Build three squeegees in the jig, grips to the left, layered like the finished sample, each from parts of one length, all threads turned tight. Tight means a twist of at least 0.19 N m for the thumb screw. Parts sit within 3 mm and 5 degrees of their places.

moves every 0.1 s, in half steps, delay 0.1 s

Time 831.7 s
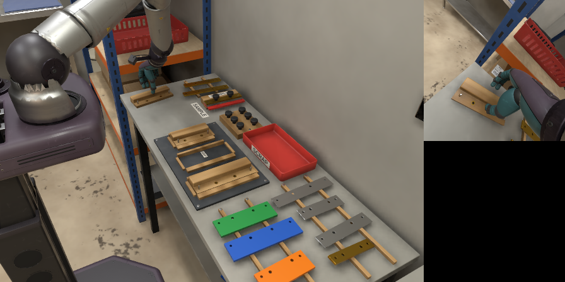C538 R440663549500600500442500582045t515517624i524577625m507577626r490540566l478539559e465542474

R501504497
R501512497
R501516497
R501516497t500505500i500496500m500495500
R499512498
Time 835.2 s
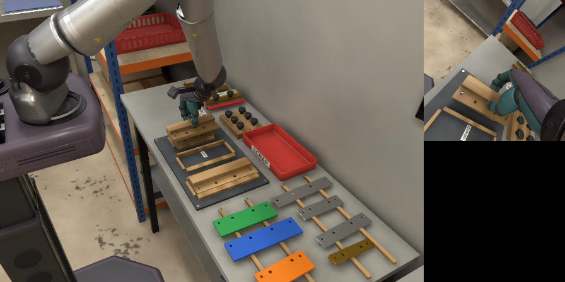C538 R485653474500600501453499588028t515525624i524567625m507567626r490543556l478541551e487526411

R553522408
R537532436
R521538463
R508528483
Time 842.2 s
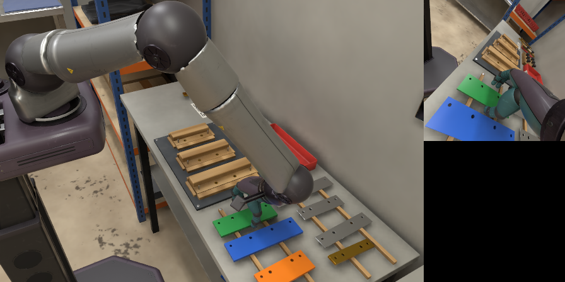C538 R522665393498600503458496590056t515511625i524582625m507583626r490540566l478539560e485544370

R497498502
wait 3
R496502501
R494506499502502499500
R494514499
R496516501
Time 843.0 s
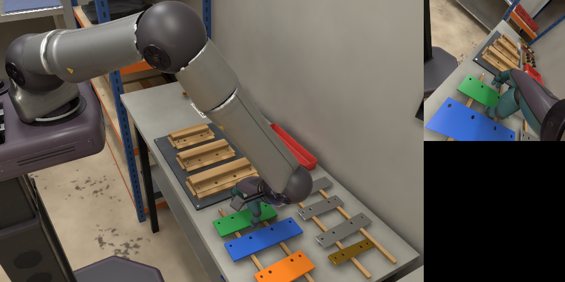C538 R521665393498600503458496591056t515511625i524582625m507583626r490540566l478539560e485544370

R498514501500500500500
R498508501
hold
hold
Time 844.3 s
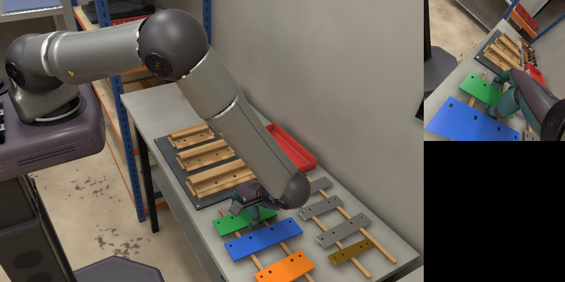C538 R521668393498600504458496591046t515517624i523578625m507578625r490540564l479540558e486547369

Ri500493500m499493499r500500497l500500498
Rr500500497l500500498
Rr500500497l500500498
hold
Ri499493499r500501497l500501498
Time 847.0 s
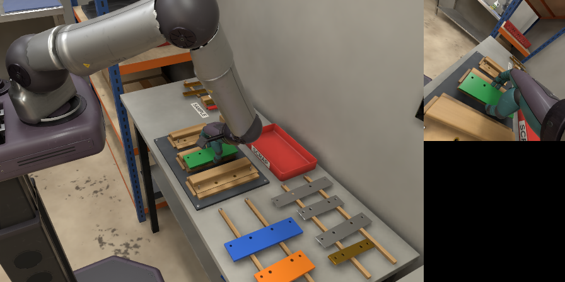C538 R500662448491598517455481587046t514517624i523577626m506577625r490542556l478542551e490541384

R497506499499500503500
R499506498
hold
hold
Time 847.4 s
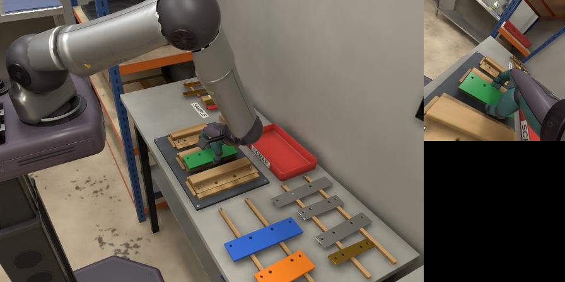C538 R500663448489598517456480587046t514517624i523577626m506577625r490542556l478542551e491542385

hold
R497500499498500501500
hold
hold
hold
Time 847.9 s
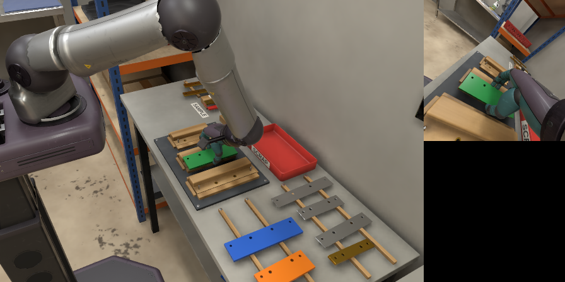C538 R500663448489598517456480587046t514517624i523577626m506578625r490542556l478542551e491542385

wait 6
Rt501507499i500496499m500496499
R497502499t500501500i500499500m500499500
Rt500498500i500502500m500502500
Rt500496500i500505500m500505500
Rt500496500i500505500
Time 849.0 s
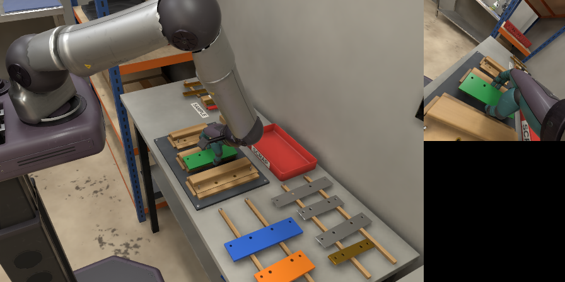C538 R500663448489598517456480588048t514515624i524578626m506578625r490542556l478542551e491542385

R497500499t500497500
Ri500501500m500503501
hold
Rm500502501
R498498501m500502500
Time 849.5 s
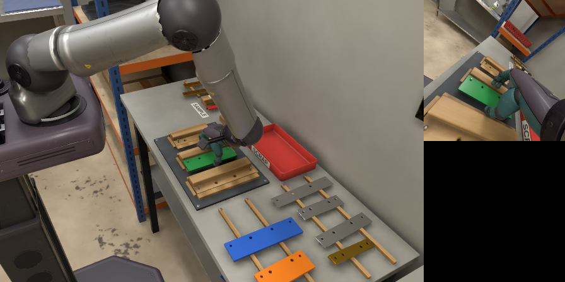C538 R499663448489598516456480588056t514511624i524583626m506583626r490542556l478542551e491542385

R498490501497504499500m500502500e498486508
R501474502496508498500e490470507
R503464505491518494500m500499500r500500503l501498502e480450506
R507464507485532491500m500498500r500499504l501497503
R510470512478544488500r500498508l500499504
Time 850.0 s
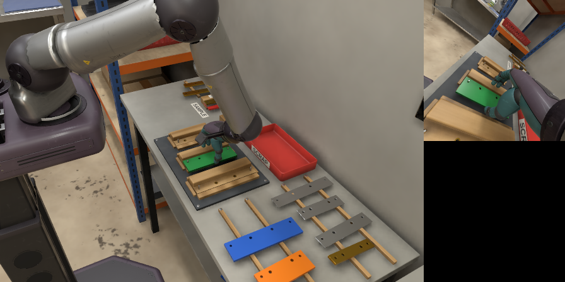C538 R500660448491598514460483590057t514511624i524583626m506584626r490542557l478541551e489538386

R517478515475548490500t501500500m501499500l500499503
R516486513478540493500l500500502
R511492510487524494500r500500502l500500502
Rr500500502
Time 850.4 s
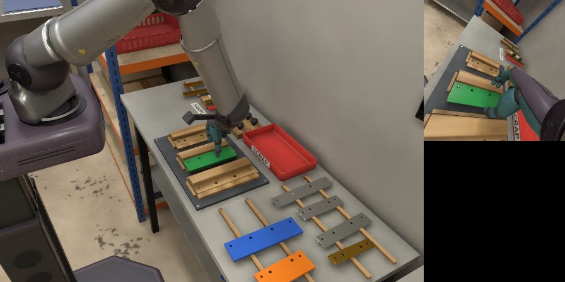C538 R503656450498600502485498599056t515511624i524583626m506583626r490540564l478539556e485528389

Rl500500502
R497500499
Rl501500502
R503500486
R512498464
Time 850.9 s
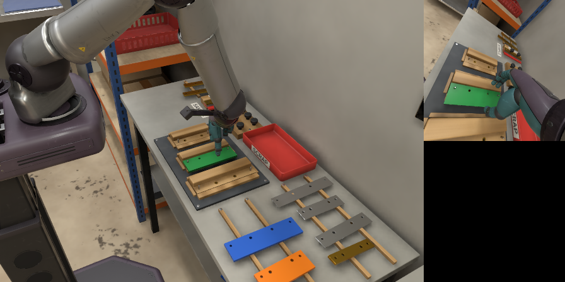C538 R504656451500600500489500599056t515511624i524583626m507583626r490540566l478539558e485527390

R522498438500514500500l500500501
R527500425500538500500
R528500422500558500500
R525500429500570500500
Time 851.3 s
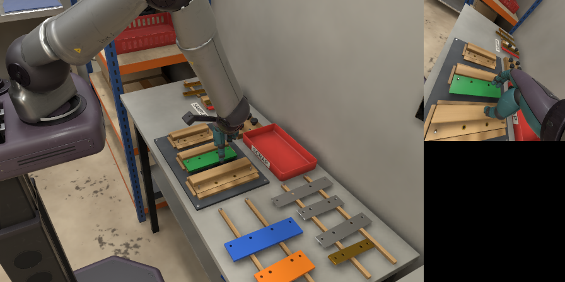C538 R507656442500600500498500600056t515511624i524583626m507583626r490540566l479539559e482527384

R522498435500576500500
R520498439500578500500
R520500439499578498500
R520500439499576498500e427584362
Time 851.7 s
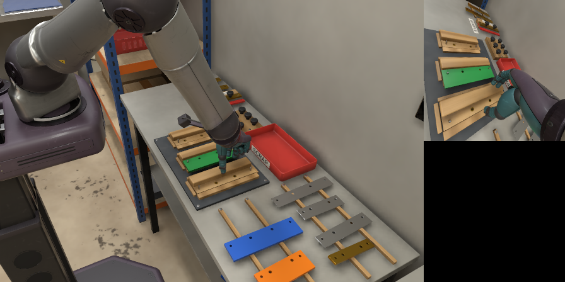C538 R512656430499600500541500591056t515511624i524583626m507583626r490540566l478539560e475530366

R520498439499576498500
R520496439500576500500
R521496441500578500500
R522498443499578498500e445600433
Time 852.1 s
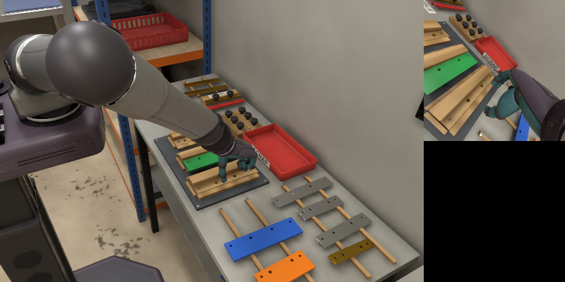C538 R515656419499600500578501562056t515511624i524583626m507583626r490540566l478539560e462545344

R522500443499578498500e461588454
R522500443499576498500e473576470
R522500443499576498500e487562484
R522500443499576498500e502548496
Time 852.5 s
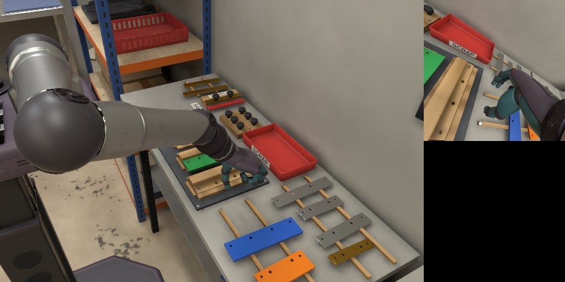C538 R520656409499600501598501519056t515511624i524583626m507583626r490540566l478539560e453561334

R522500443497578499500e514540503
R522498443497578499500e523532509
R522500443497578499500e524534511
R522500443497576499500e529532515
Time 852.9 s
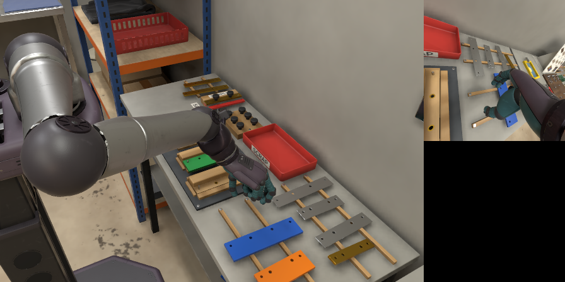C538 R524656398500600501596501471056t515511624i524583626m507583626r490540566l478539560e454569334

R522504445497576499500e534530519
R522506445498576501500e536526522
R522514445498574501500e533534521
R522526443498570501500
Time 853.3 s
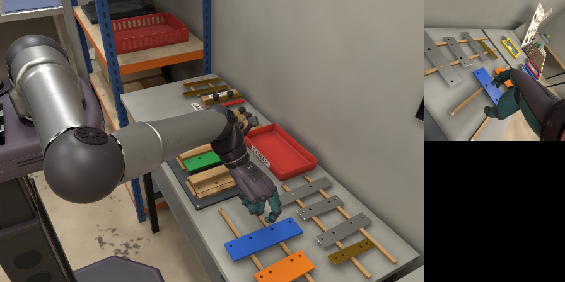C538 R528656387500600501572500431056t515511624i524583626m507583626r490540566l478539560e458575336

R519538452497554499500
R511542466497532499500
R505536482
R500522493500504500500
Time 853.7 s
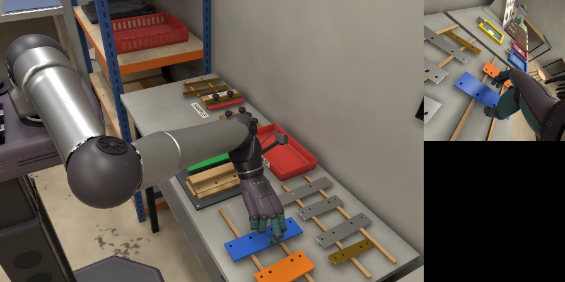C538 R531662379500600500544500410056t515511624i524583626m507583626r490540566l478539560e462581339

hold
R498500501
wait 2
R497504499
R497510499
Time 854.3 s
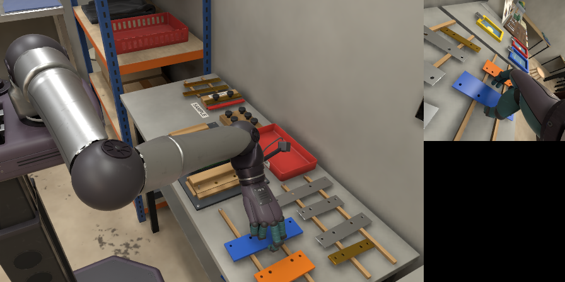C538 R532665378499600500542500409056t515511624i524583626m507583626r490540566l478539560e463582340

R497514499e494518499
R498514501e498516501
R496512501
hold
